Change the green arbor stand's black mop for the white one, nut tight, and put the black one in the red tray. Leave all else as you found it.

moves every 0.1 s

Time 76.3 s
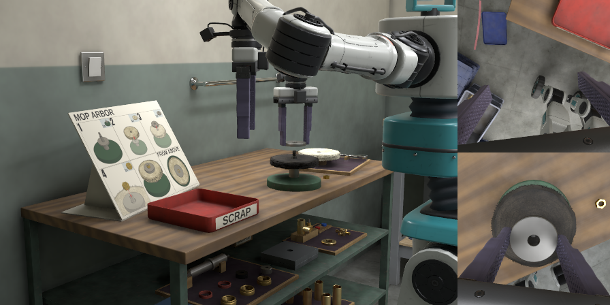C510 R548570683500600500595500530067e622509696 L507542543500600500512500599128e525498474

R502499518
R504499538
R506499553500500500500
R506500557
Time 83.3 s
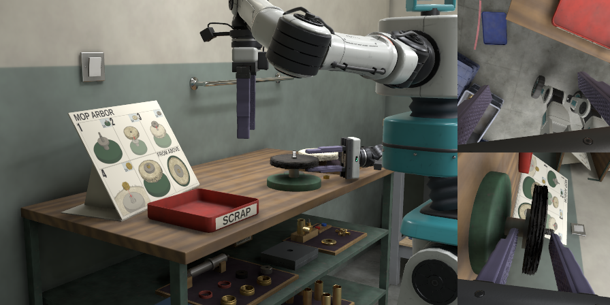C510 R558584686404500471500400500038e677534692 L507542543500600500512500599128e525498474

R500500500500500500462
hold
hold
R500500500
R500492500
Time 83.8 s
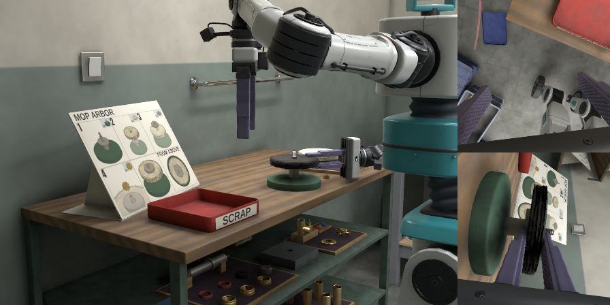C510 R558583686404500471500400500021e677533692 L507542543500600500512500599128e525498474

R500482500
R500474501
R500473500
R500475500
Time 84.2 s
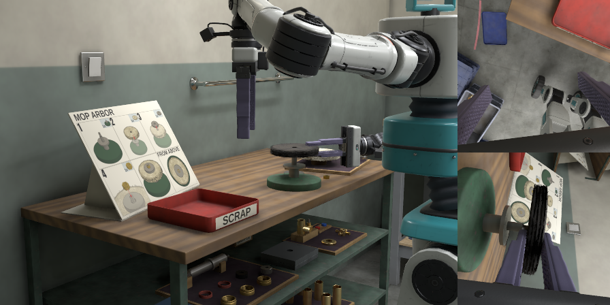C510 R558573686404501471499400500021e681528693 L507542543500600500512500599128e525498474

R500476500
R500484500
hold
hold
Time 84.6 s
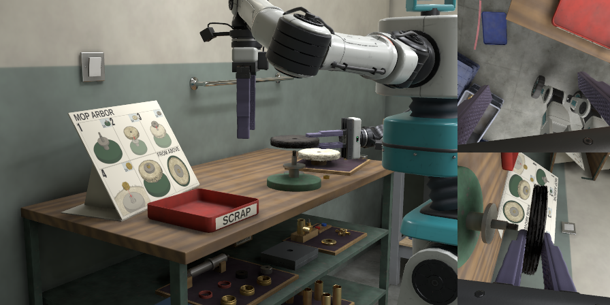C510 R558568686404501471499400500021e683524693 L507542543500600500512500599128e525498474

hold
R488493486500499499500
R475486471501499496500
R466481461502499494500
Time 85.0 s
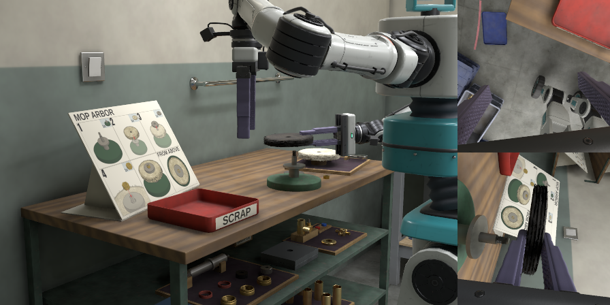C510 R551564678405505470495400499021e682524694 L507542543500600500512500599128e525498474

R463481458503498493500
R461484455503497492500
R460488454503498491500
R459492453504498489500
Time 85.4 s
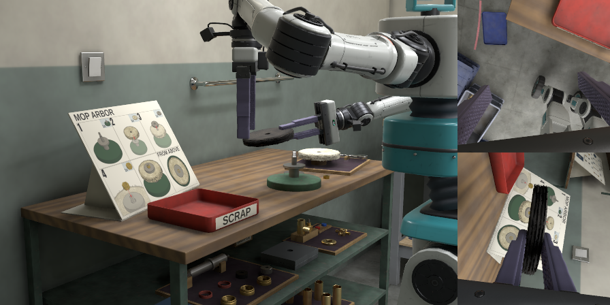C510 R533558659407520468481402494021e669526697 L507542543500600499512501599128e525498474

R459496453505498488500
R460500453505498487500
R461502452505498487500
R460502453505498487500
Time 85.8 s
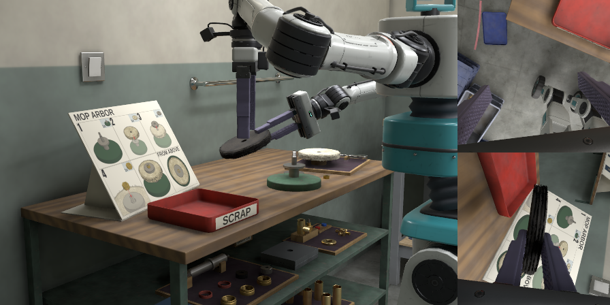C510 R516558638414540468462408486021e641521700 L507542543500600499512501599128e525498474

R460502453505498487500
R461502454505498486500e426469473
R461502454506498486500e429465464
R460501454506498487500e436470456
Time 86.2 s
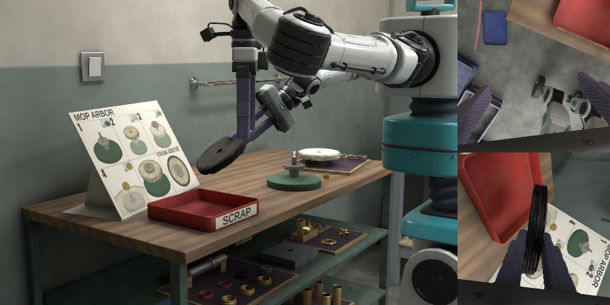C510 R498560618427561469444421476021e608509688 L507542543500600499512501599128e525498474

R461502455506499488500e441478448
R462501457505499488500
R464500459505499489500
R471499466504499492500
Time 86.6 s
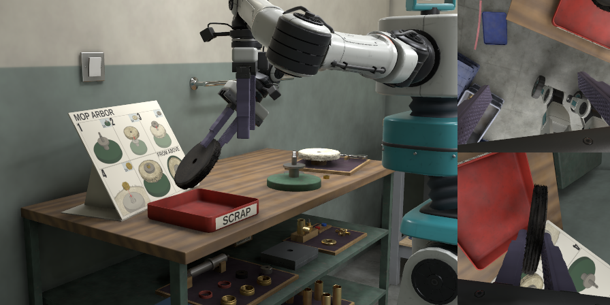C510 R482561599441576474431435469021e585502663 L507542543500600499512501599128e525497474

R479499476503499494500
R488499489
hold
hold
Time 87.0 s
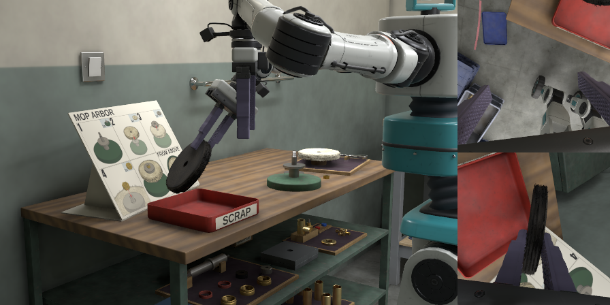C510 R478560595444579475428438467021e580502651 L507542543500600500512501599128e525497474

R500500501
R500502500
R501511501
R502521502
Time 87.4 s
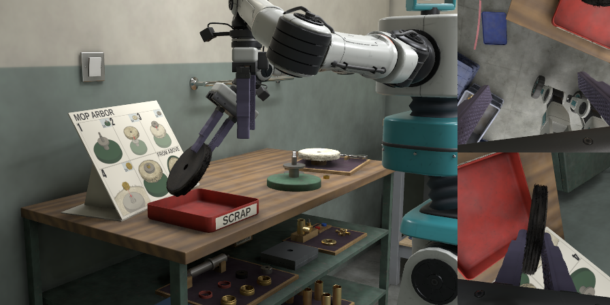C510 R478564595444579475429438467021e580503652 L507542543500600500512500599128e525497474

R502526502e500511501
R502524502e499510500
R502518502e499509500
R501513501e499506499
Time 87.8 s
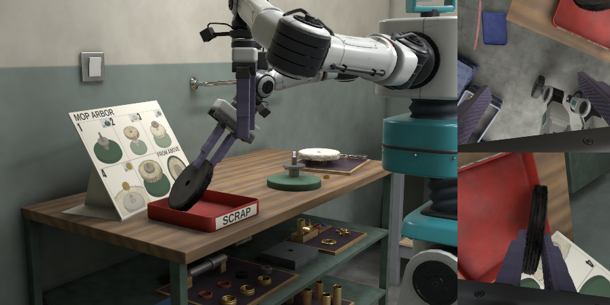C510 R479573596444579475428438467021e580508652 L507542543500600500512500599128e525498474

R501510501
R500510499500500500529
R498506499
R497502498500500500540
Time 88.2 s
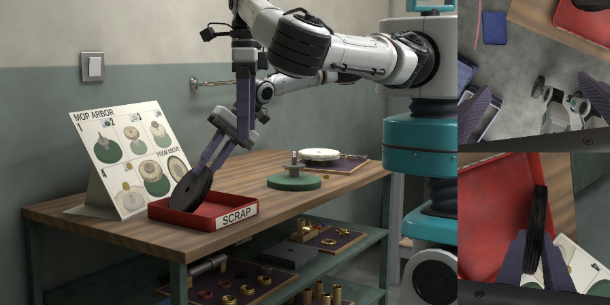C510 R479577595444579475428438467027e580510651 L507542543500600500512500599128e525498474

R499501500500500500540
R504505502500500500536
R510512505
R515518507
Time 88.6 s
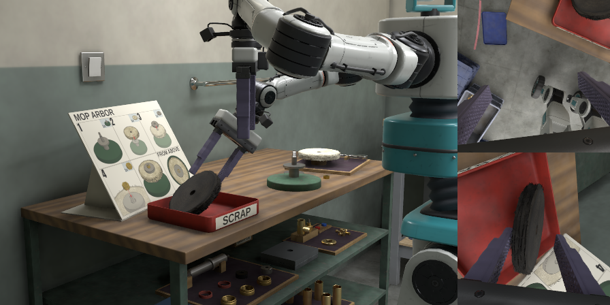C510 R481580597444579475428438467061e581511653 L507542543500600500512500599128e525498474

R516522507
R515523507
R512522506
R511518504e505506507
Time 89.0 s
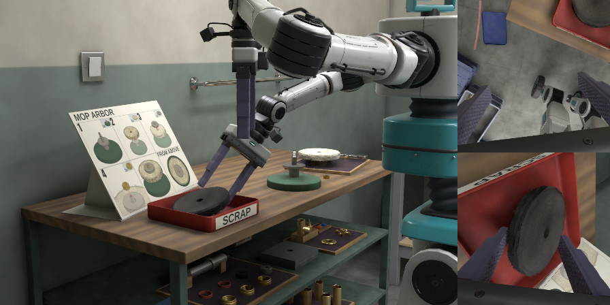C510 R487590599444579475428438467074e584516658 L507542543500600500512500599128e525498474

R511504505e504496509
R512488505
R511479506
R511475505
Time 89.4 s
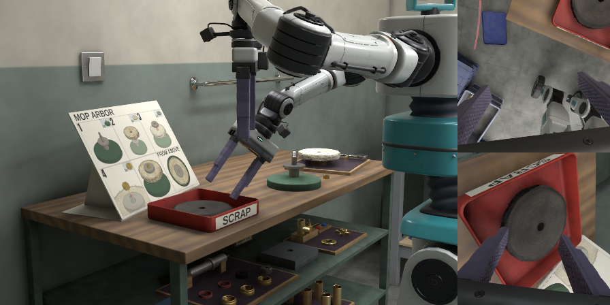C510 R492585602443578475429438467074e586512664 L507542543500600500512500599128e525497474

R510469505
R510464504e506476512 Le500501500
R508468503e505478509
R506477502e504485506 Le501498500
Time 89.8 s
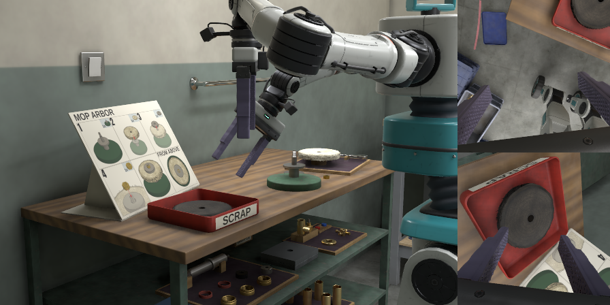C510 R496571603444579475428438467074e589503669 L507542543500600500512500599128e525497474

R503488502
hold
R500499500
hold
B500500499
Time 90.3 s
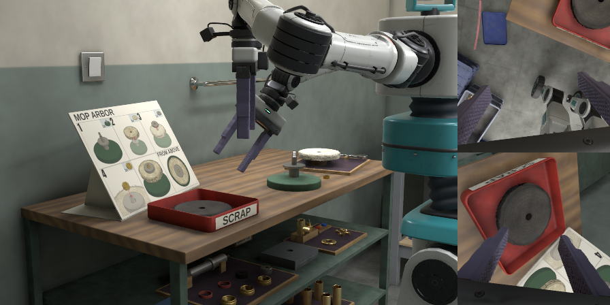C510 R497569604444579475428438467074e589501670 L507542543500600500512500599128e525497474

B500500492
B500500478
L500500501 B500500462
R500501502 B500500448
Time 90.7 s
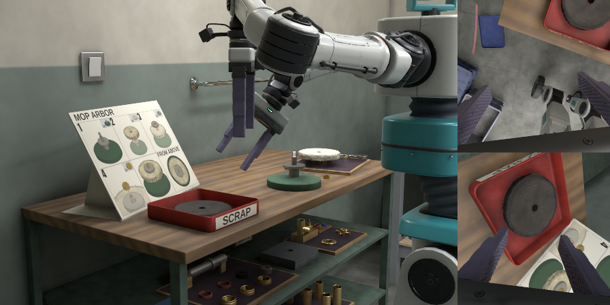C510 R499569611442579479426438472074e596501672 L505542551500600500518500598128e520497481

L500500502 B500500438
R500500501 B500500433
B500500431
B500500433
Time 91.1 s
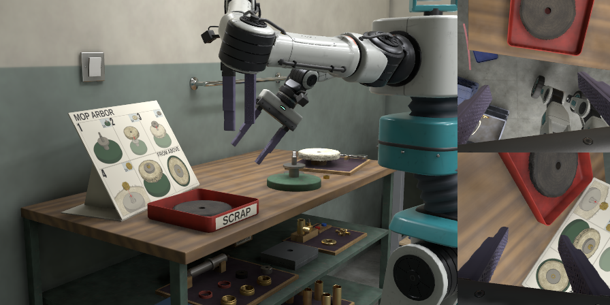C510 R510569636439579490422438487074e617501676 L504542575500600500537500593128e504497504

R501500500500501500500 B500500439
B500500449
R500500500 B500500462
R499500499 L500500499 B500500477
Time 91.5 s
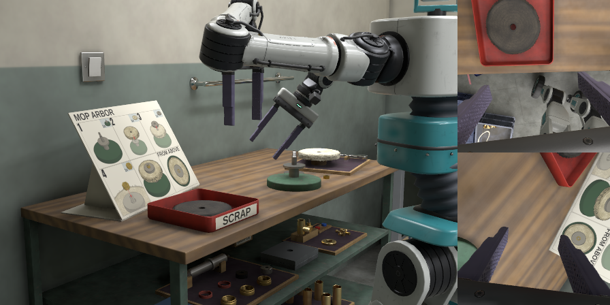C510 R522569654438579500421438500074e634501677 L507542595500600499552501586128e495497524

hold
R499500499500499500500 L499500498
R499500499
hold
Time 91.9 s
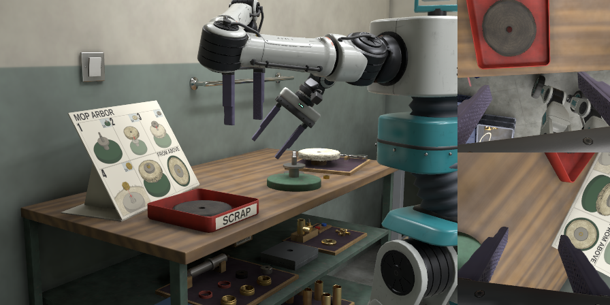C510 R523569655438579501421438501074e636502676 L507542596500600500553500585128e495497526

hold
hold
hold
R513495515500501501483
R526490530500502502500
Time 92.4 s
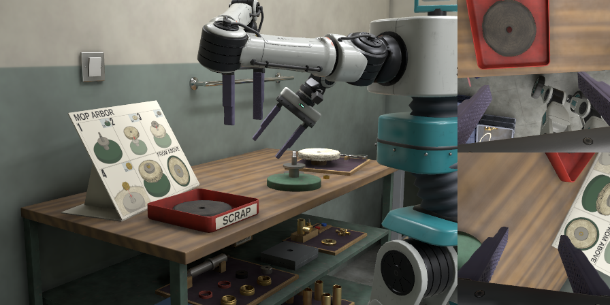C510 R525568657438578501422438501074e638501678 L507542596500600500553500585128e495497526

R535487541500503503500e545493519
R539486545500503503500e550493517
R540485546500503503500e553496514
R540486546500503503500e550496509
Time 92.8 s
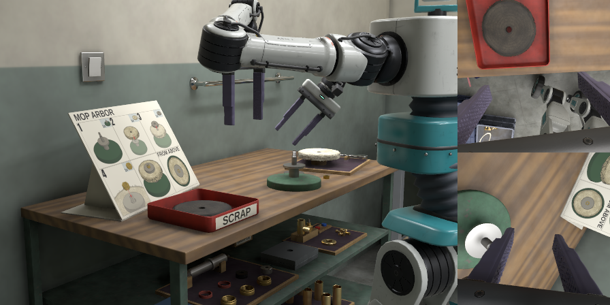C510 R542562676434575505425434504057e660499685 L507542596500600500553500585128e495497525

R540488547500503503500
R541491547500503503500
R541494548500503503500
R541498548500503503500e541508497
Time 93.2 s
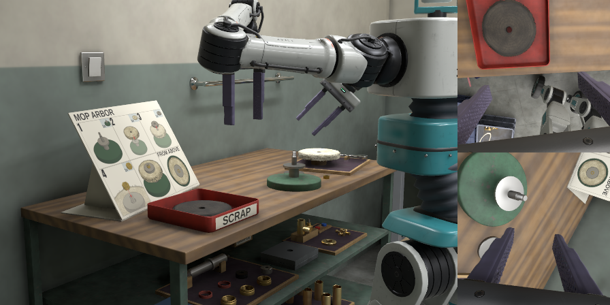C510 R560558697431572508429430508057e681501686 L507542596500600500553500585128e495498526

R541502548500503503500e539508494 Le501495499
R541506548500503504500e535511493
R541511547501503503500e530516492
R540512547501503503500e525516492
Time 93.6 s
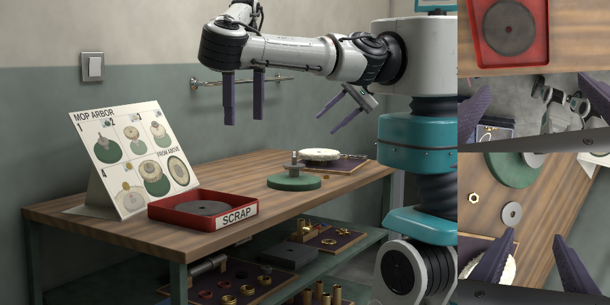C510 R578560718427568511433426511057e697506683 L507542596500600500553500585128e495497525

R540515546501503503500e519515493
R540516546501503503500e514516494
R538516545501503503500e510518494
R536515542501503503500e505517496
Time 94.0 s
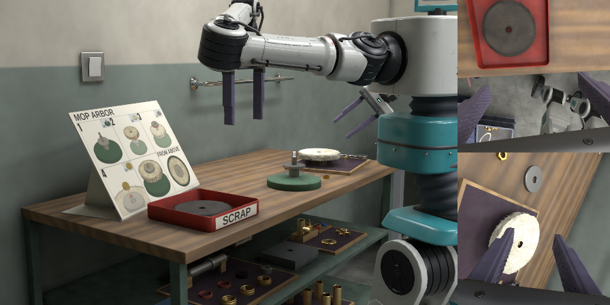C510 R596566738425564515437423513057e704513680 L507542596500600500553500585128e495497525

R529513533501502502500e501513498
R520508524501502502500e500506499
R510504513e499503500
hold
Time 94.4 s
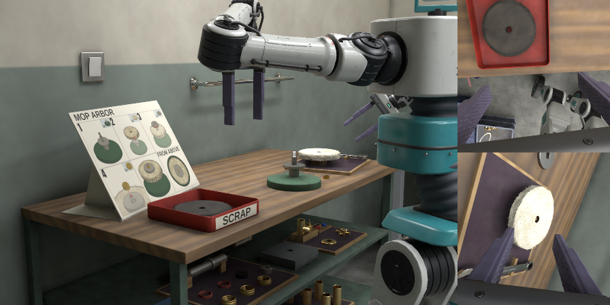C510 R605570748423561517440421514057e704517679 L507542596500600500553500585128e495497525

R500501500
hold
R499501500500500501500
R498508500502499508500
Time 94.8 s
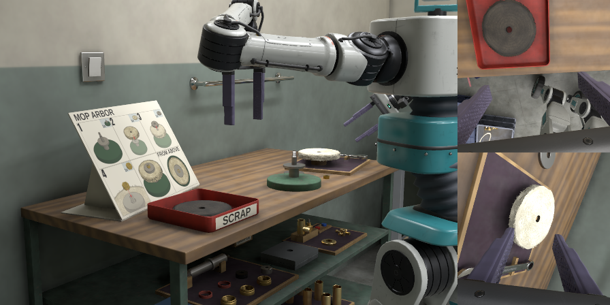C510 R605571748423561517440421514057e704517679 L507542596500600500553500585128e495497525

R497516500503499515500
R497523501504500520500
R496524501505501523500e492555482
R496524502505501521500e482555481
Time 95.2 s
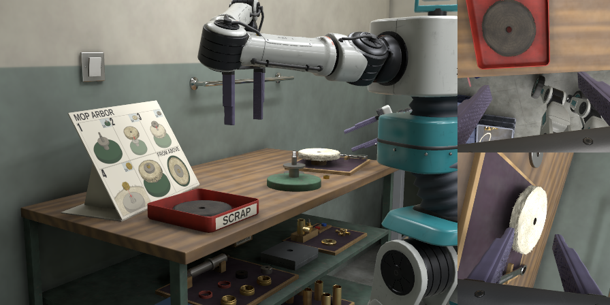C510 R603579749409536520464407508057e703535674 L507542596500600500553500585128e495497525

R496522502505501518500e472546485
R491519503504501514500e465533490
R486517503502500509500e461521496
R480511503501500504500e464510501
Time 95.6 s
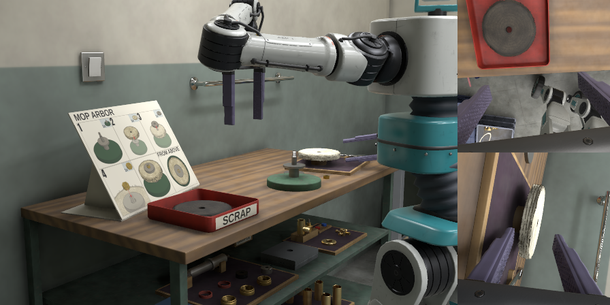C510 R600588750404515521485401503057e688550669 L507542596500600500553500585128e495497525

R476504504e470502503
R476500505e474497505
R479500505e477495506
R487500504e486497504
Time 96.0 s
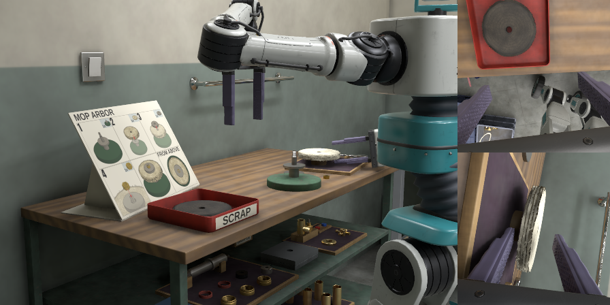C510 R590589752403514522486401503057e676549671 L507542596500600500553500585128e495497525

R496500502500500500460
R501500501500500500460
R500500500500500500460
hold
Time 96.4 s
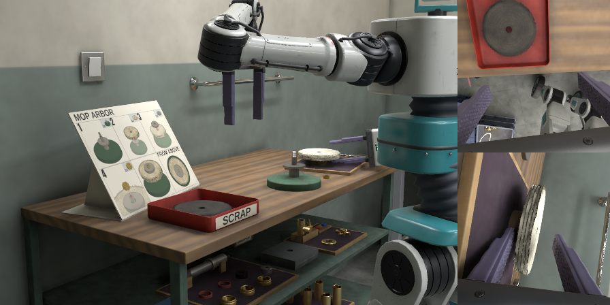C510 R589589752403514522486401503057e674549672 L507542596500600500553500585128e495497525

hold
hold
R500500500500500500460
R500499500500500500466
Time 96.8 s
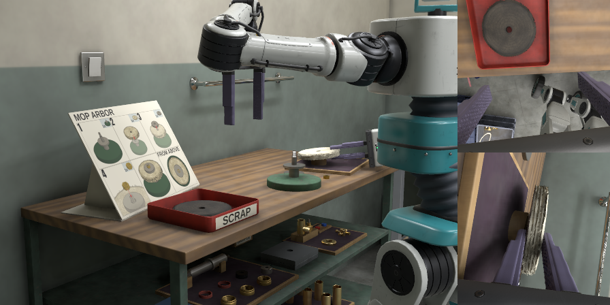C510 R589589752403514522486401503021e674549672 L507542596500600500553500585128e495497525

hold
hold
R500499500500500500500
R500492500500500503500
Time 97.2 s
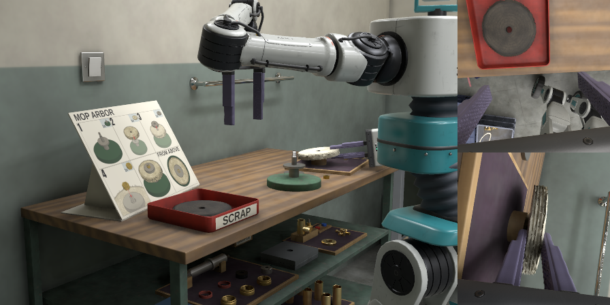C510 R589588752403514522487401503021e675549672 L507542596500600500553500585128e495497525

R501482500501500506500
R501474500502500508500
R500471500502500507500
R500470500501500506500
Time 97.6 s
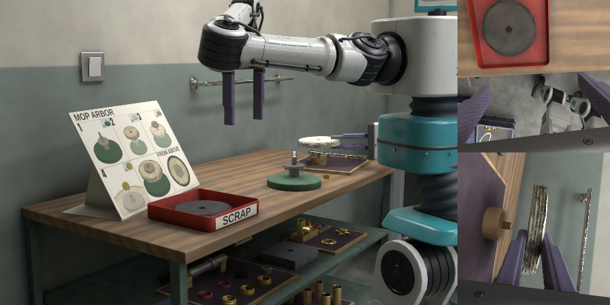C510 R589577752403504522496400501021e678550670 L507542596500600500553500585128e495497525

R500473500501500505500
R500483499
R500494499
R500499500500500501500
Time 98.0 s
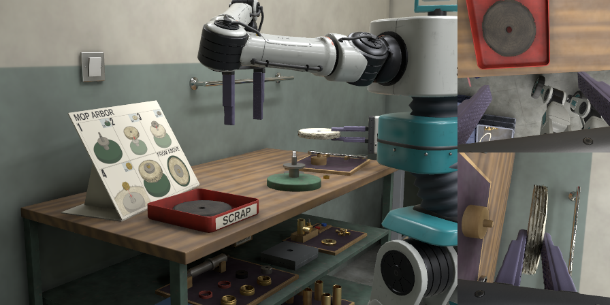C510 R589572752402501522499400500021e681551670 L507542596500600500553500585128e495497525

hold
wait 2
R501499500 L500500499 B500500501
R503499500 L500500498 B500500504
R504500501500501501500 L499500497500499500500 B500500506
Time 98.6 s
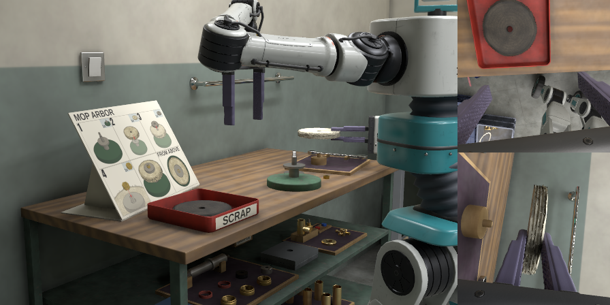C510 R589572752402500522500400500021e681551670 L507542595500600500552500585128e495497524

R505500501 L499500496 B500500508
R508500501500501500500 L499500496500499500500 B500500510
R511499502500502500500 L499500496 B500500513
R513499503 L500500496500499500500 B500500515
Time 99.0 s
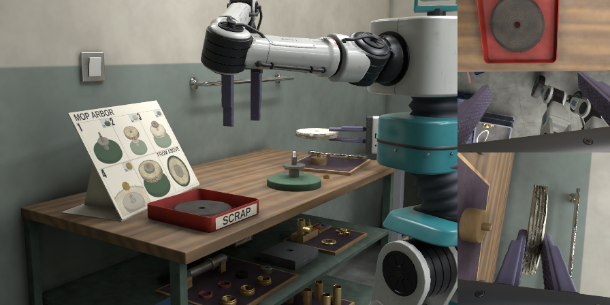C510 R587572752402500521500400500021e681552671 L506542590500600500548500587128e497498519

R515499503500502501500 L500500496 B500500516
R518499504501503501500 L499500496500499500500 B500500518
R520500504501503500500 L499500496 B500500520
R522499504500503500500 L500500496500499500500 B500500521
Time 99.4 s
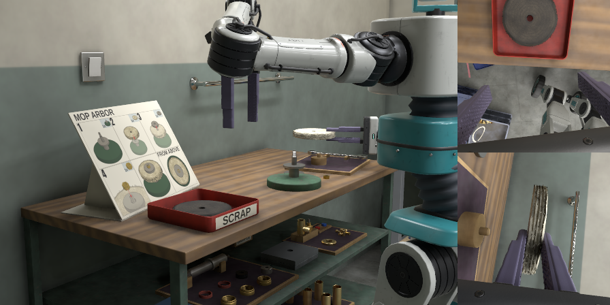C510 R584572751402500519500400500021e681553672 L505542581500600500542500591128e501499511

R524499505500504500500 L500500497 B500500521
R526500506500504501500 B500500522
R527500506500504501500 L500500499 B500500523
R528499506500505501500 L500500498 B500500524
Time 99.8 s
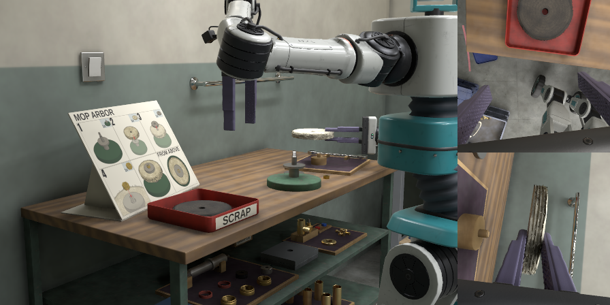C510 R583572751402500518500400500021e682554673 L504542572500600500536500593128e505500502

R528499506500505500500 L500500498500499500500 B500500524
R529500506500504500500 B500500523
R530500507500504501500 B500500522
R529500507500504501500 L500500501 B500500522
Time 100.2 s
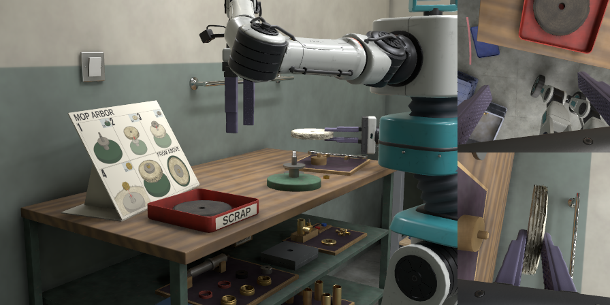C510 R583572751402500518500400500021e684554674 L504542563500600500528500596128e511500493

R528499507500505500500 L500500501 B500500521
R527499506500505500500 L500500501500501500500 B500500520
R526499506500504501500e519496495 L500500502 B500500518
R524500505501503501500e516496496 L500500503 B500500517
